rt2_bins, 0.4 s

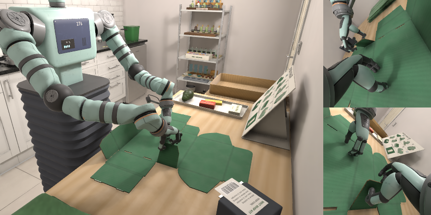R 577 -76 50, 6 10 -99, 47 87 12, 27, tips 16 13 90, 13 68 92, 5 36 63. L 489 51 16, -3 4 -100, -59 81 5, 41, tips 13 -12 104, 18 -65 105, 4 -66 105. Base. Camera 855 -723 528, -40 82 -41, 89 45 2

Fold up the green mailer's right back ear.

0 127 149 107 128 128 128 161 126 127 128 128 128 128 128 128 128 128 128 128 128 128 128 117 128 128 128 128 128 128 128 128 128 128 128 128
